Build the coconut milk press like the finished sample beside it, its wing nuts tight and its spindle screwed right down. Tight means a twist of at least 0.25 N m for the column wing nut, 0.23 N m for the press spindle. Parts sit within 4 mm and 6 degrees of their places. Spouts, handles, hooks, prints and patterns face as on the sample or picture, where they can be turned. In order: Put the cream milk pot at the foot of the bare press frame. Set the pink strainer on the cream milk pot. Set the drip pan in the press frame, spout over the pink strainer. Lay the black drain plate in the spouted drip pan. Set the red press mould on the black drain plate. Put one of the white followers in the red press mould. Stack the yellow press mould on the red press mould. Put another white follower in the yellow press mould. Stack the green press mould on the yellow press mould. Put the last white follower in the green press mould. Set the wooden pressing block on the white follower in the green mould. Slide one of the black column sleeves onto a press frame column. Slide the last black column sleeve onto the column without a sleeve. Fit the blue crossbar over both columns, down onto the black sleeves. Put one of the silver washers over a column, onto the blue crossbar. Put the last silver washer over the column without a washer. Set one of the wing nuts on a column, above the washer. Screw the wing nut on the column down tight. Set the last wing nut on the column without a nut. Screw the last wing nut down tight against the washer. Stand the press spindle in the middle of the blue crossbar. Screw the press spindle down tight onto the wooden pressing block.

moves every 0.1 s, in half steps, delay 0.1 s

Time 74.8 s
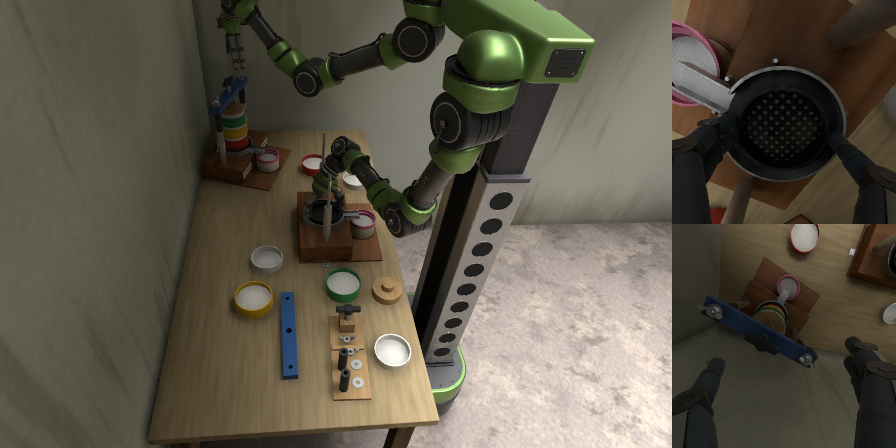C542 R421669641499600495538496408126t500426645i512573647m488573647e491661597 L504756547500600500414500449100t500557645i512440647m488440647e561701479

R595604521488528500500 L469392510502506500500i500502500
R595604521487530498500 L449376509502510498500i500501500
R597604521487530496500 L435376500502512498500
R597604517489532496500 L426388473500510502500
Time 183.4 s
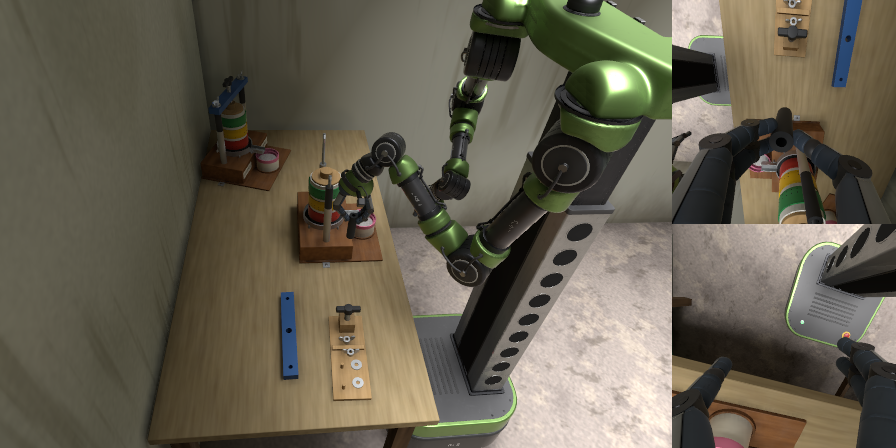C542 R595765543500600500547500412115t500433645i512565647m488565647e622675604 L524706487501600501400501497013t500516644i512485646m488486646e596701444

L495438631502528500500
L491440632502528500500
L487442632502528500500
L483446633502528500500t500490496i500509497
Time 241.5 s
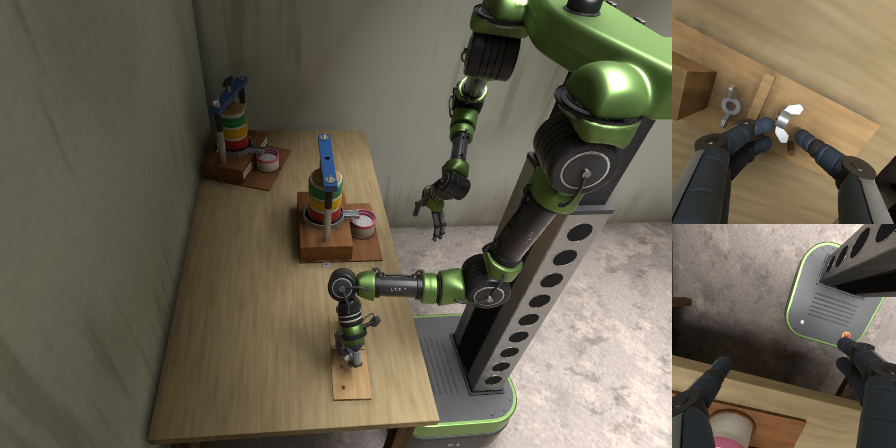C542 R595765543500600500547500412115t500433645i512565647m488565647e622675604 L525775417500600500542499409023t500520646i512480647m488480647e602704428

hold
hold
hold
L502486498
L502468498
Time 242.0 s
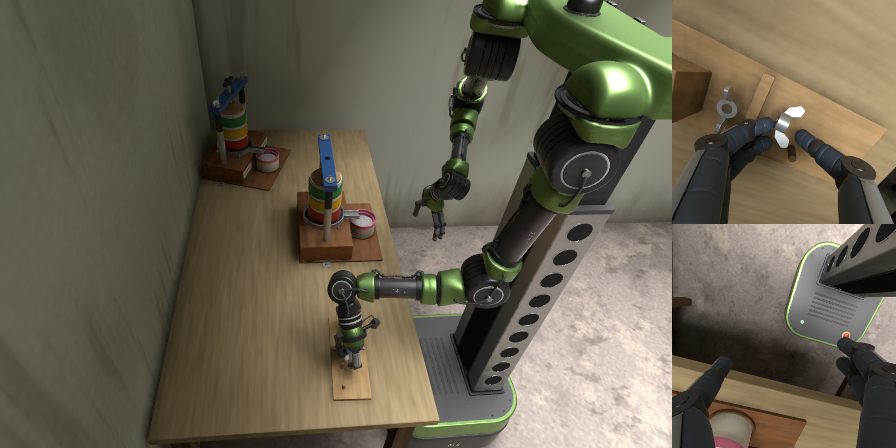C542 R595765543500600500547500412115t500433645i512565647m488565647e622675604 L525777417500600500542500409023t500520646i512480647m488480647e602704428

L502450498
L502440498
L500438498
L500444498
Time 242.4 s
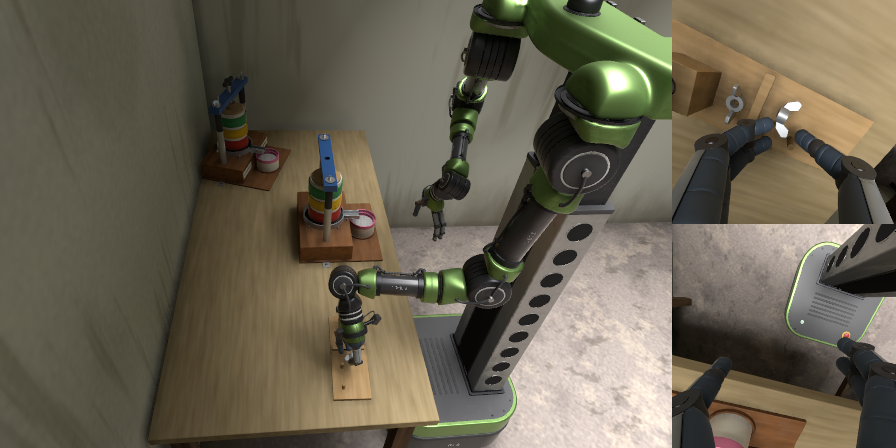C542 R595765543500600500547500412115t500433645i512565647m488565647e622675604 L525771417500600500542500409023t500520646i512480647m488480647e603704428

L502462500
L502480500
hold
hold
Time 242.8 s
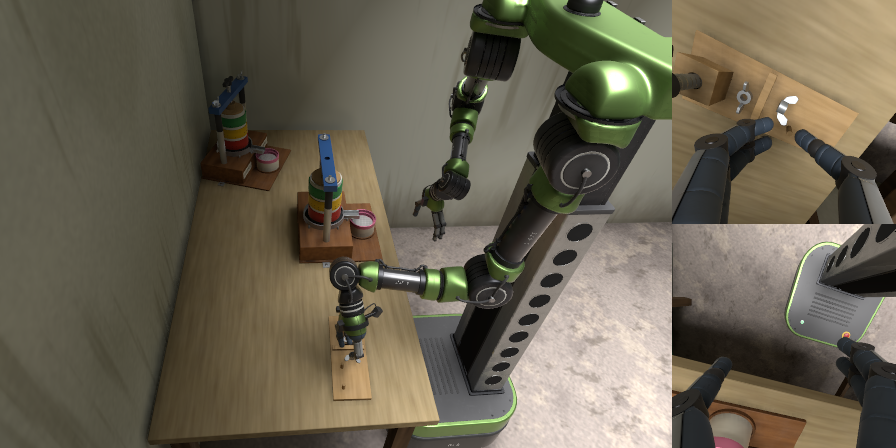C542 R595765543500600500547500412115t500433645i512565647m488565647e622675604 L525764416500600500542500409023t500520646i512480647m488480647e603704428

hold
L504510499500496500500
L506524499500492500500
L506542499502490500500
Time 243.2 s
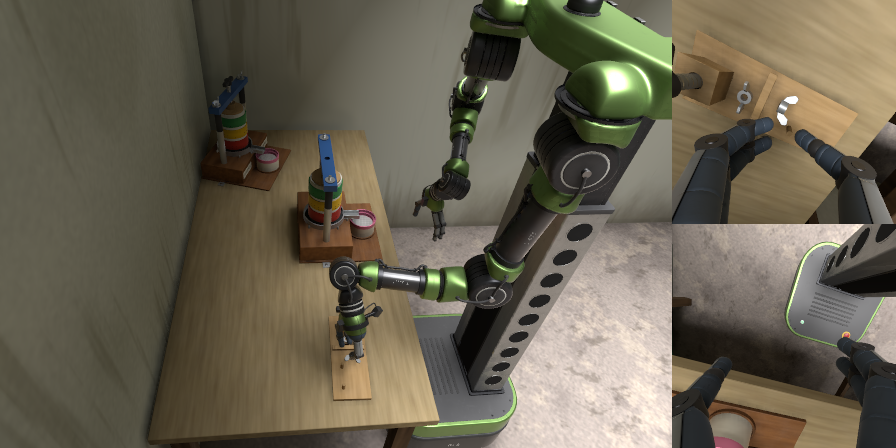C542 R595765543500600500547500412115t500433645i512565647m488565647e622675604 L525764417500600500542500409023t500520646i512480647m488480647e603704428

L506554499502490500500
L504556499
L502550500
L502538500
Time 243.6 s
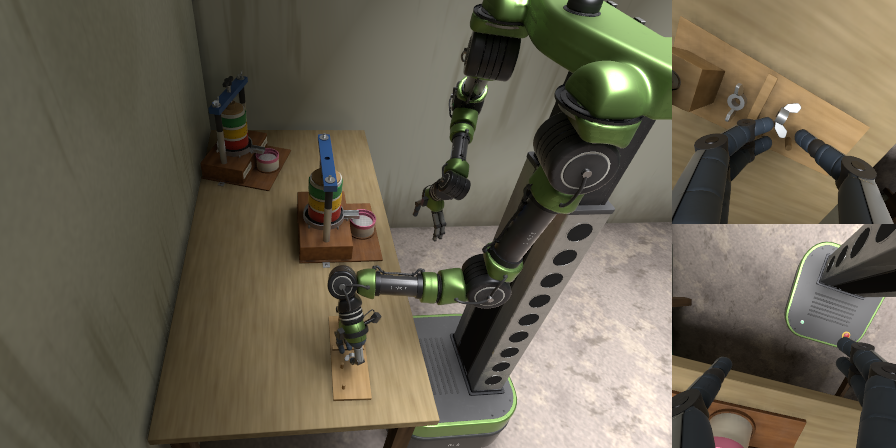C542 R595765543500600500547500412115t500433645i512565647m488565647e622675604 L525772417500600500547500412023t500520646i512480647m488480647e602704428

L502528500
hold
L502508500
hold
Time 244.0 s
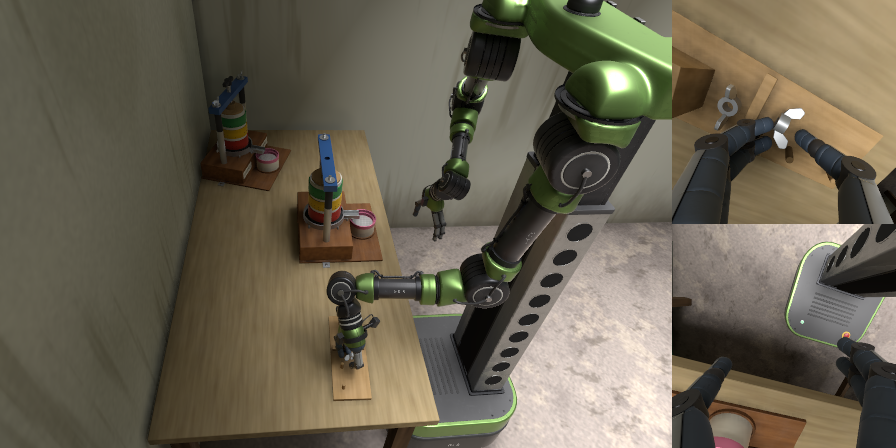C542 R595765543500600500547500412115t500433645i512565647m488565647e622675604 L525777417500600500547500412023t500520646i512480647m488480647e601704428

hold
hold
L502484500
L502468500
L502450498
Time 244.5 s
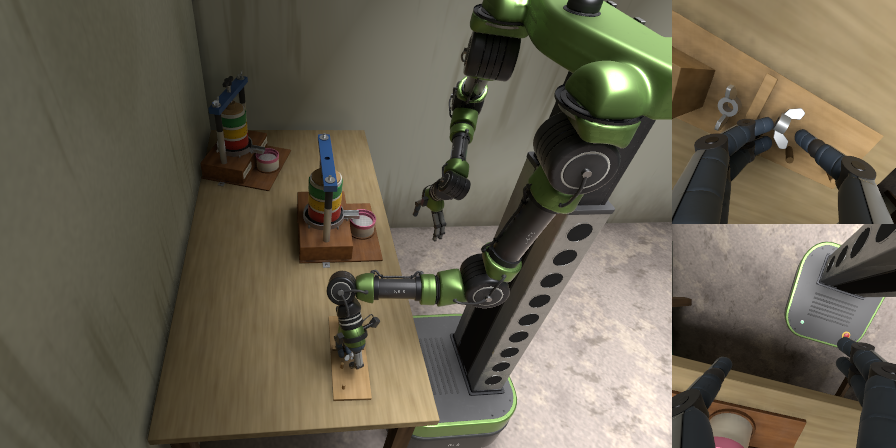C542 R595765543500600500547500412115t500433645i512565647m488565647e622675604 L525776417500600500547500412023t500520646i512480647m488480647e601704428

L502440498
L502438498
L502444500
L502462500
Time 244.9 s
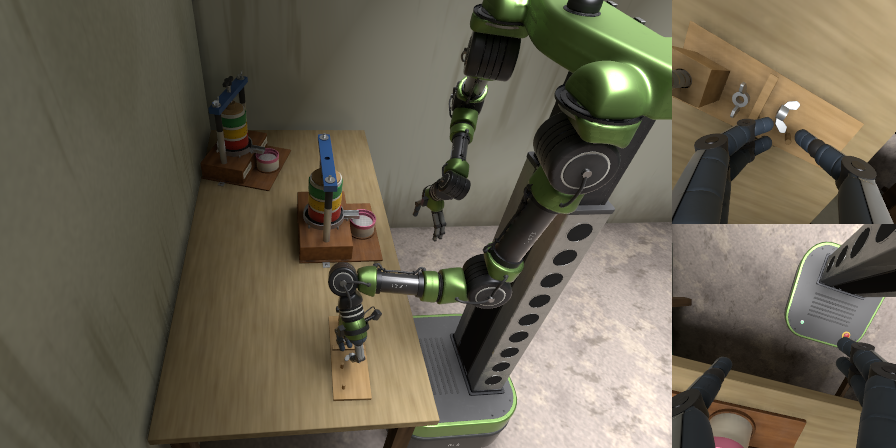C542 R595765543500600500547500412115t500433645i512565647m488565647e622675604 L525767417500600500547500412023t500520646i512480647m488480647e603704428

L502480500498500500500
hold
hold
hold
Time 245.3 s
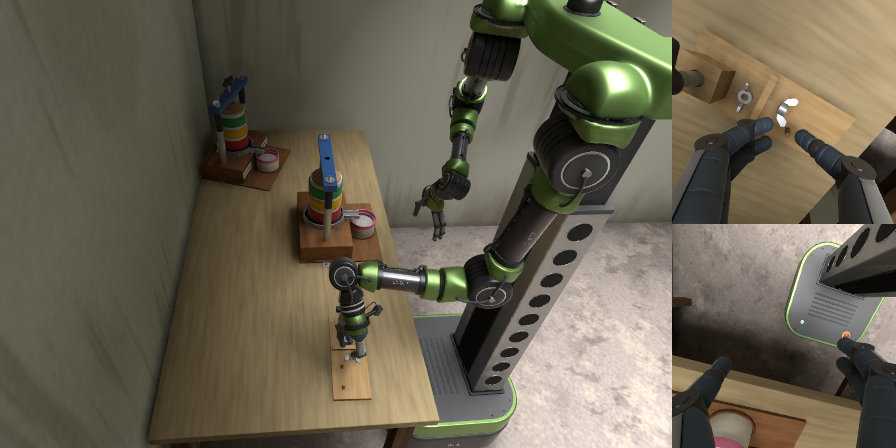C542 R595765543500600500547500412115t500433645i512565647m488565647e622675604 L525763417500600500547500412023t500520646i512480647m488480647e603704428

L502510498
L500524498502500500500
L500542498
L500554498
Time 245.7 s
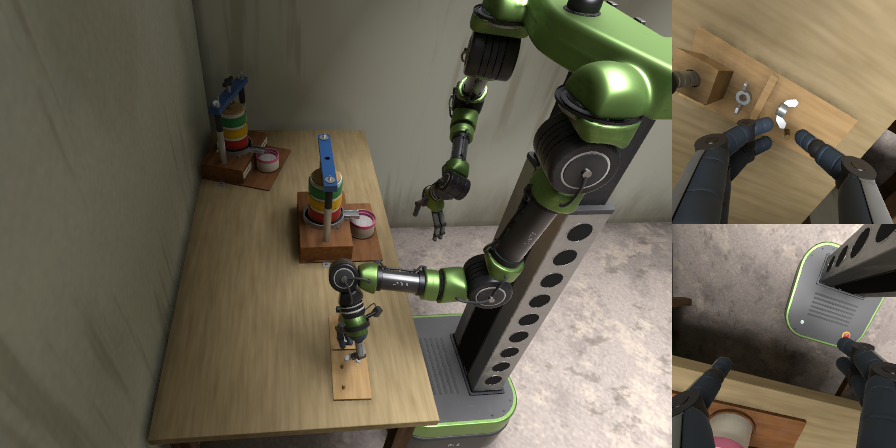C542 R595765543500600500547500412115t500433645i512565647m488565647e622675604 L525766417500600500547500412023t500520646i512480647m488480647e603704428

L502556500
L502548500
L502538500
L502526500
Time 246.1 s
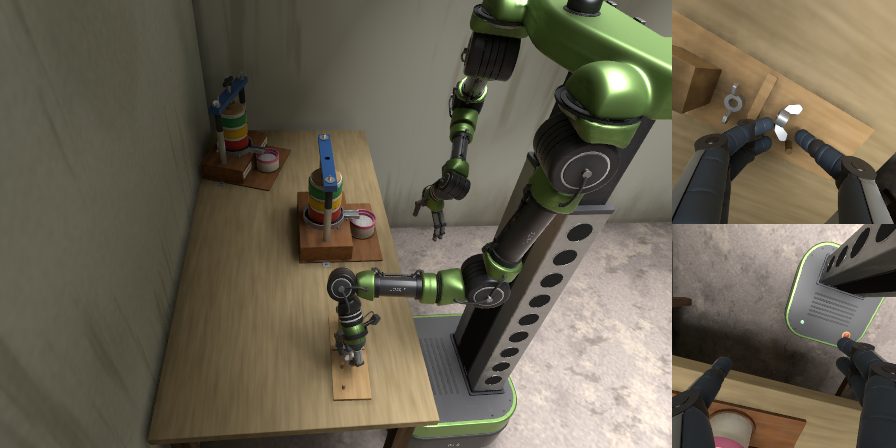C542 R595765543500600500547500412115t500433645i512565647m488565647e622675604 L525774417500600500547500412023t500520646i512480647m488480647e602704428

L502516500
hold
hold
hold
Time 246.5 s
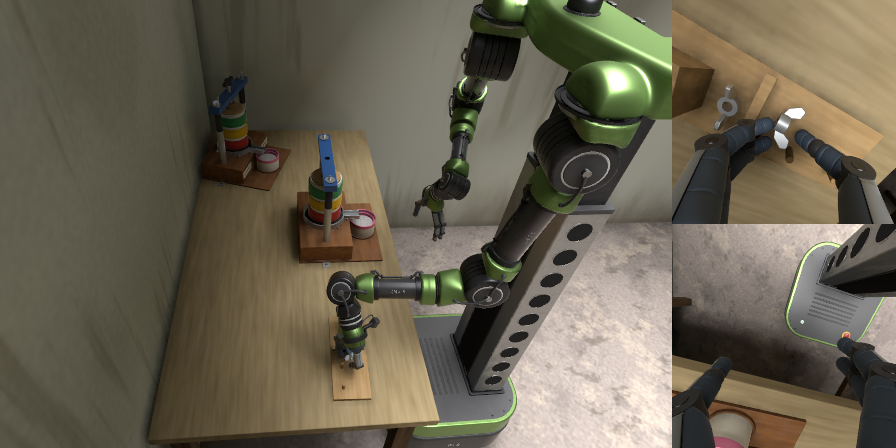C542 R595765543500600500547500412115t500433645i512565647m488565647e622675604 L525777417500600500547500412023t500520646i512480647m488480647e601704428

L502484498
L502468498
L502450498
L502440500
L502438500
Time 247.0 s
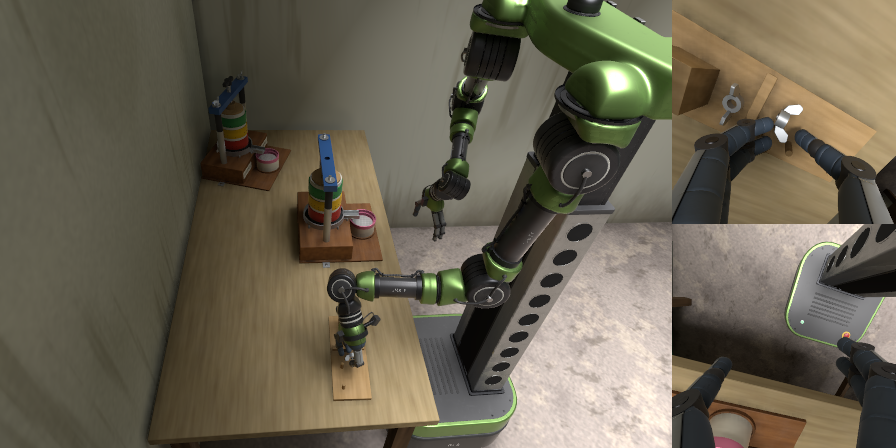C542 R595765543500600500547500412115t500433645i512565647m488565647e622675604 L525773416500600500547500412023t500520646i512480647m488480647e602704428

L502446500
L502462500
hold
hold
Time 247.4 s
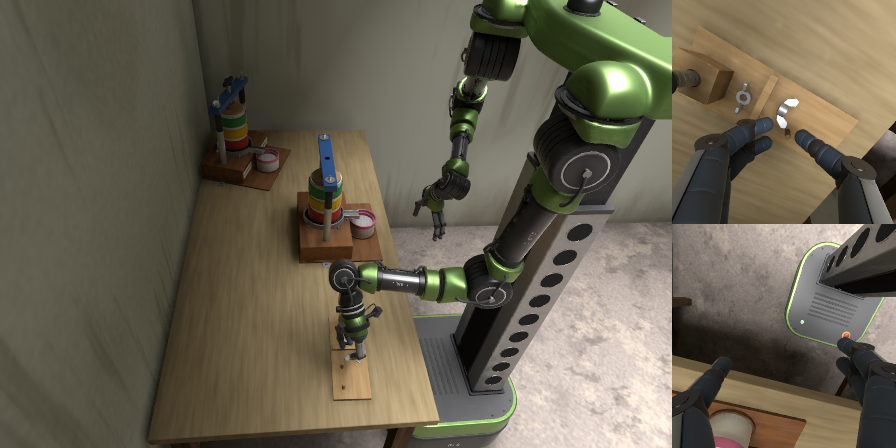C542 R595765543500600500547500412115t500433645i512565647m488565647e622675604 L525764417500600500547500412023t500520646i512480647m488480647e603704428

hold
hold
L502500498499496504500
L502500498498488511500
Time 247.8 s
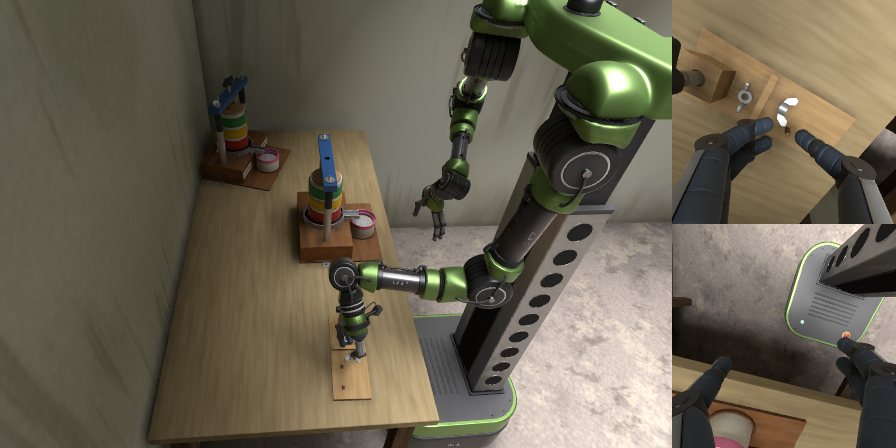C542 R595765543500600500547500412115t500433645i512565647m488565647e622675604 L525763417500600500547500412023t500520646i512480647m488480647e603704428

L504500499499478518500
L506500499500468524500
L506502499501462528500
L506502497501458530500
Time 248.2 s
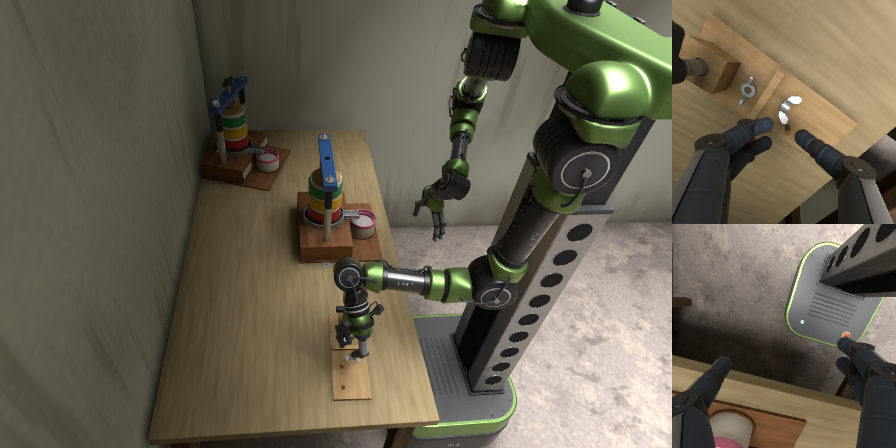C542 R595765543500600500547500412115t500433645i512565647m488565647e622675604 L525763416490600499557505418023t500520646i512480647m488480647e606704428

L506502497503458530500
L506500497505456530500
L506500497509456529500
L504500497511456528500
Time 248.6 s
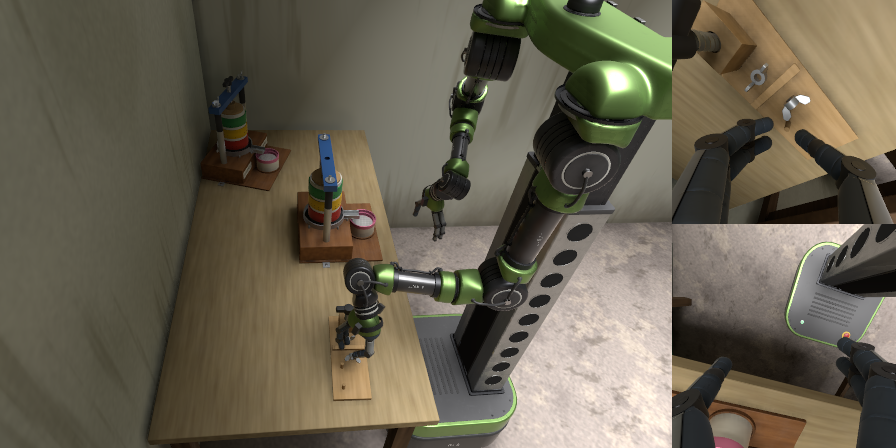C542 R595765543500600500547500412115t500433645i512565647m488565647e622675604 L526764416475597496573517434023t500520646i512480647m488480647e612705427

L506500497513458526500
L504500499512458524500
L504500499514458522500
L504498499516456520500
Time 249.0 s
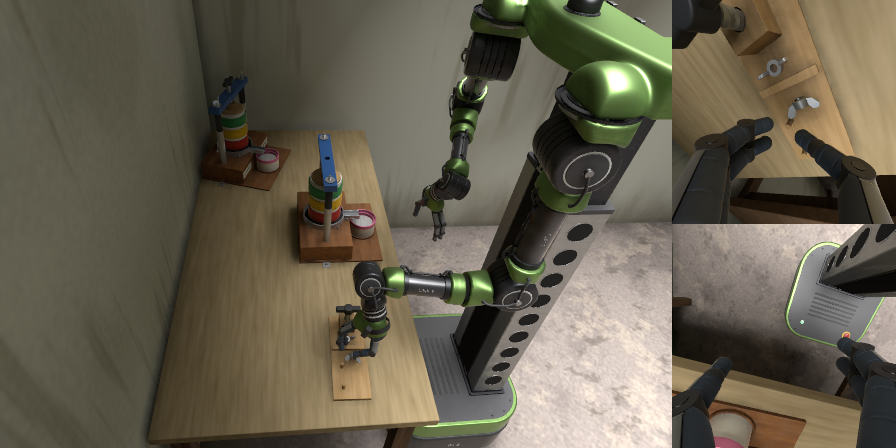C542 R595765543500600500547500412115t500433645i512565647m488565647e622675604 L526764416462592495583532454023t500520646i512480647m488480647e618705427

L504498499517456517500
L502498500519458517500
L502498498519458515500
L502498498520458511500
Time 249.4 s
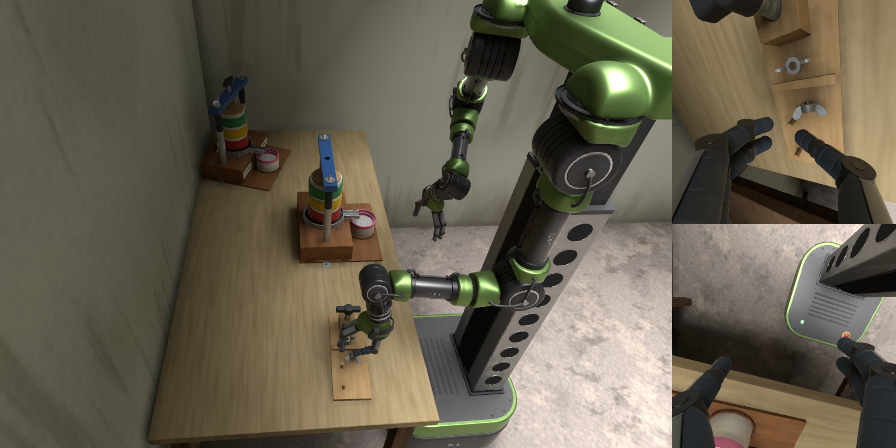C542 R595765543500600500547500412115t500433645i512565647m488565647e622675604 L526763416454589493587544478023t500520646i512480647m488480647e622705427

L502496500521456506500
L500494500521456502500
L500492500522456498500
L500492500522456496500
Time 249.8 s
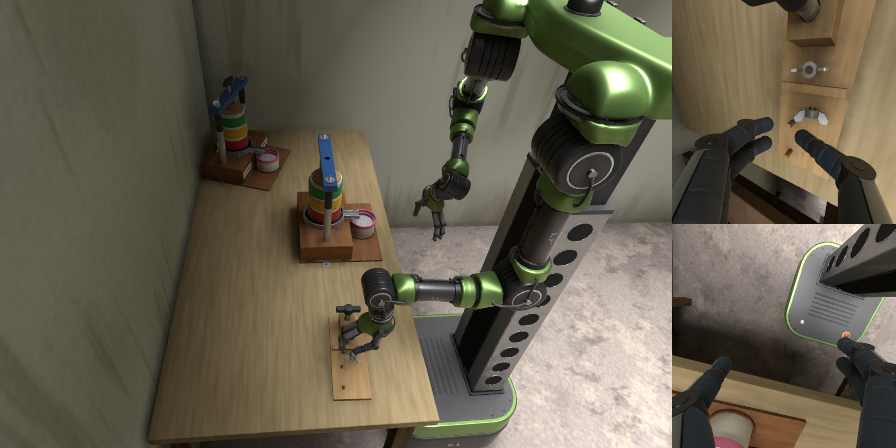C542 R595765543500600500547500412115t500433645i512565647m488565647e622675604 L526763416453588492588548505023t500520646i512480647m488480647e623705428

L500494500521456494500
L500496500521456494500
L500496500519456494500
L500496500519456494500
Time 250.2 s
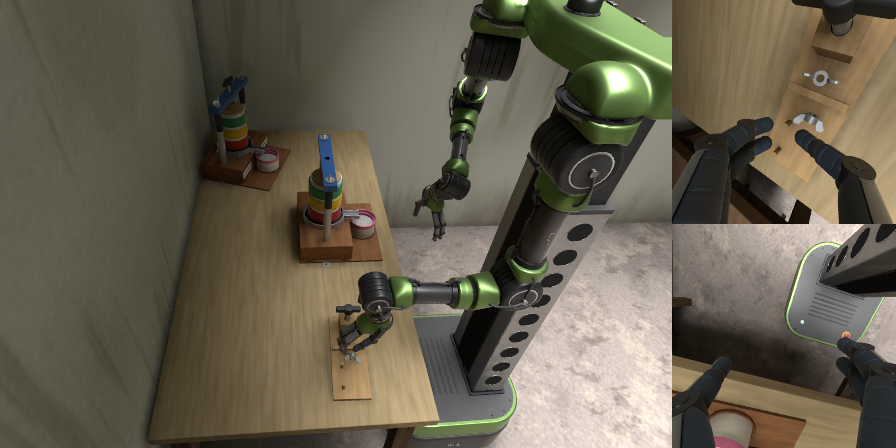C542 R595765543500600500547500412115t500433645i512565647m488565647e622675604 L526762416457590491584543532023t500520646i512480647m488480647e620705428

L500496500519456494500
L500498500520456496500
L500500500520456496500
L500500500520454496500
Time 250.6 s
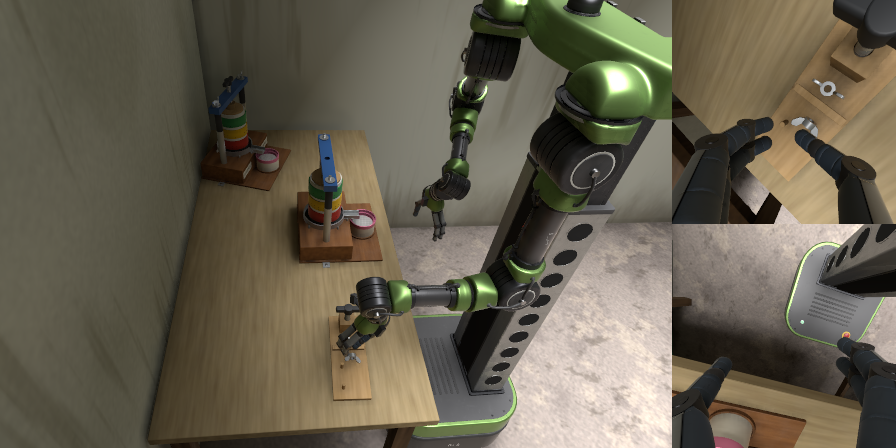C542 R595765543500600500547500412115t500433645i512565647m488565647e622675604 L526762416462592491575536556023t500520646i512480647m488480647e618705427

L500502500520452496500
L498502500520452496500
L498502500520452496500
L498502500519452494500
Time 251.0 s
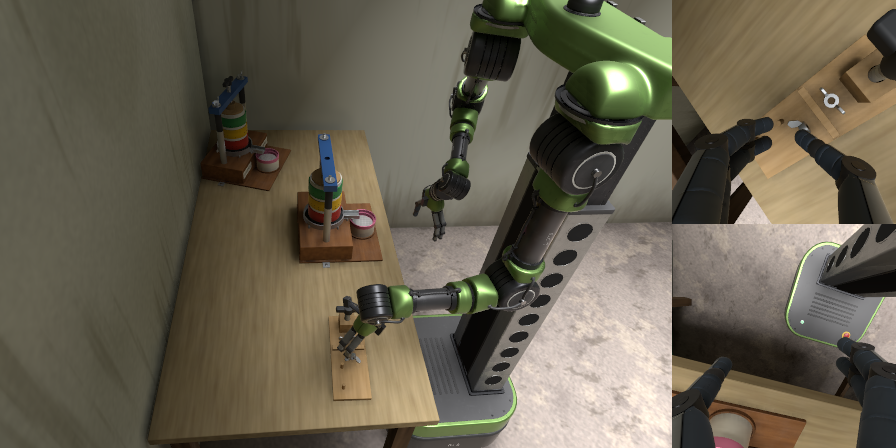C542 R595765543500600500547500412115t500433645i512565647m488565647e622675604 L525762416467594491558528577023t500520646i512480647m488480647e618705427

L500502500519452494500
L500504500517452495500
L500504500517450495500
L500504500517450495500
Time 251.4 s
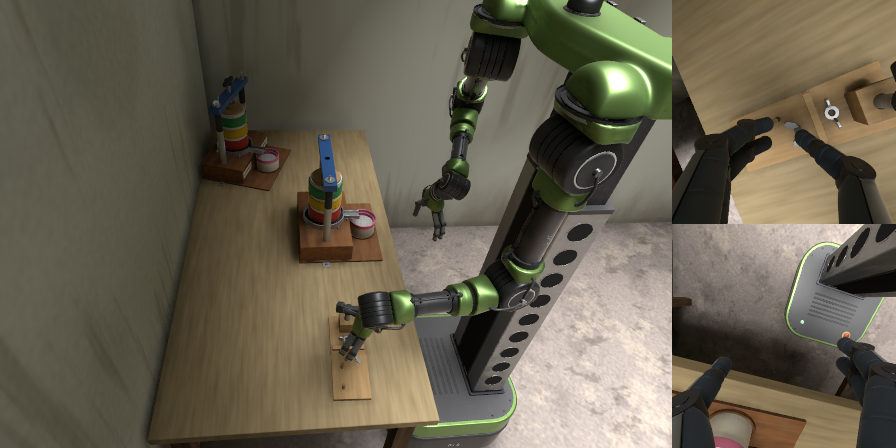C542 R595765543500600500547500412115t500433645i512565647m488565647e622675604 L525763417472596493536518592023t500520646i512480647m488480647e618705427

L500502500517450493500
L500502500515450493500
L500500500515452491500
L500500500515452491500
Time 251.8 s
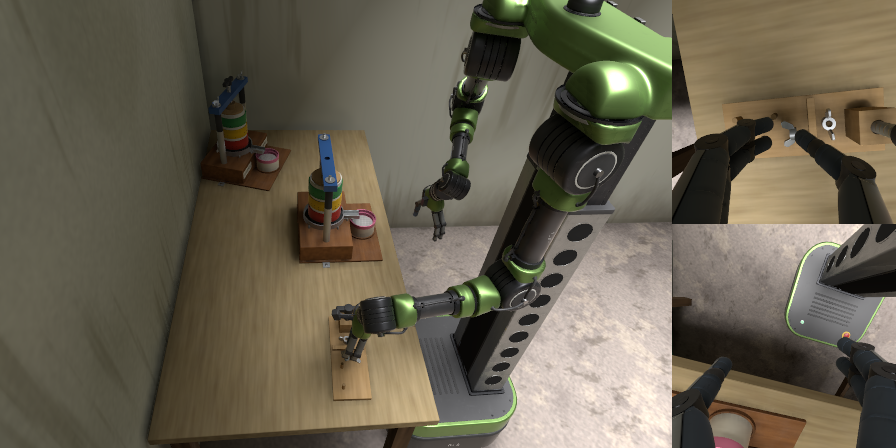C542 R595765543500600500547500412115t500433645i512565647m488565647e622675604 L525763417477597494509508599023t500520646i512480647m488480647e618705427

L500500500513450492500
L500500500513450492500
L500500500511450492500
L500500500511450492500
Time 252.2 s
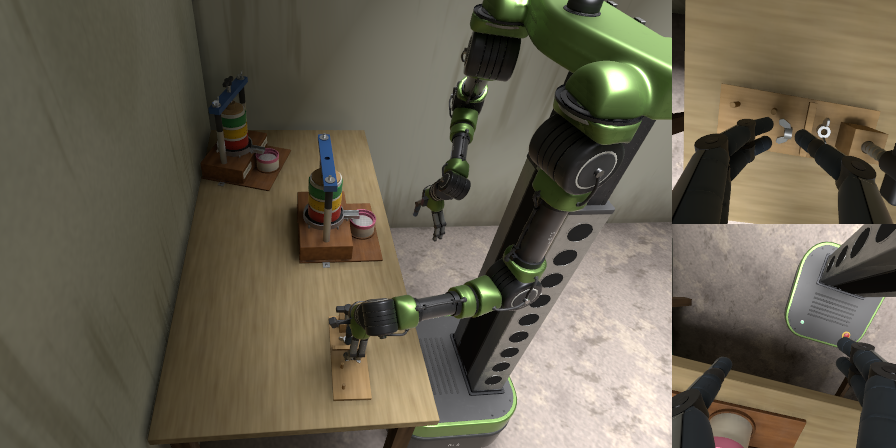C542 R595765543500600500547500412115t500433645i512565647m488565647e622675604 L525763417484599496482501598023t500520646i512480647m488480647e619705428

L500500500510450490500
L500498500510450490500
L500498500508450488500
L500498500506450489500
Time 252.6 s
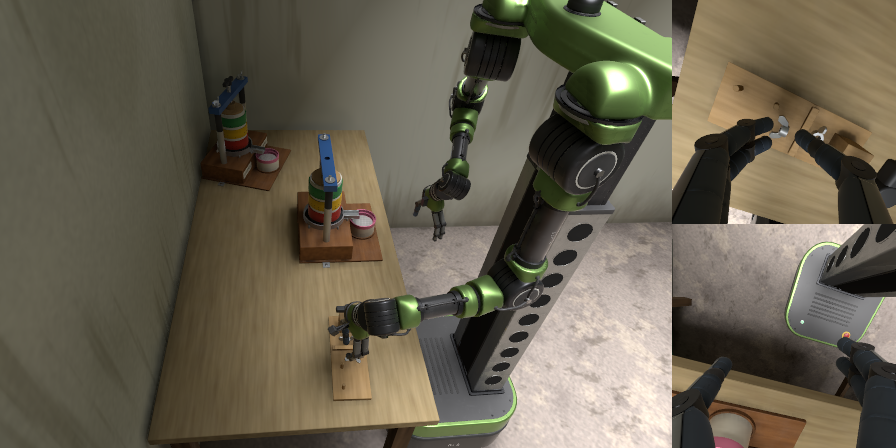C542 R595765543500600500547500412115t500433645i512565647m488565647e622675604 L525763417490600498456498590023t500520646i512480647m488480647e620705428

L500500500506450489500
L500500500506450489500
L500498500504458491500
L500498500503468493500
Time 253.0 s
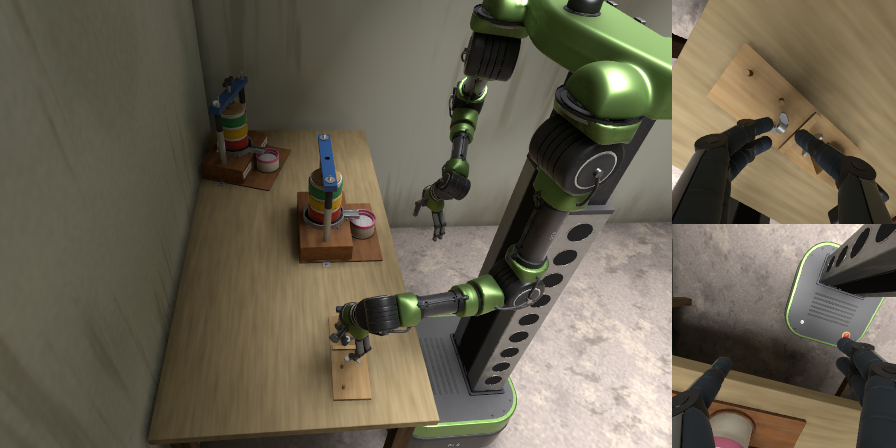C542 R595765543500600500547500412115t500433645i512565647m488565647e622675604 L525763417498600500433499574023t500520646i512480647m488480647e621705428

L500498500501480496500
hold
hold
hold
